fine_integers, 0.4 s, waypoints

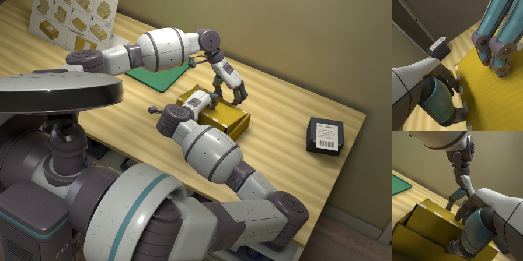R 678 6 934, 41 -5 -91, 90 -13 41, 52, tips 21 22 154, 30 93 154, 5 95 155. L 823 -22 889, 0 -1 -100, 1 100 -1, 40, tips 21 -28 153, 30 -88 154, 5 -88 155. Base. Camera -307 -491 2206, 55 29 -78, 50 -87 3
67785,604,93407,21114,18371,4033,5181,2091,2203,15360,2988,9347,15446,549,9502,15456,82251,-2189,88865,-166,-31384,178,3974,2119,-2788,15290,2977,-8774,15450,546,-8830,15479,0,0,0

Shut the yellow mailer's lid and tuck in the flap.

67331,663,92152,22973,19986,1288,4851,2127,2381,15347,2974,9400,15438,549,9341,15470,82202,-2200,88811,-191,-31364,187,3871,2194,-2830,15369,2997,-8669,15430,543,-8772,15485,4,2,0
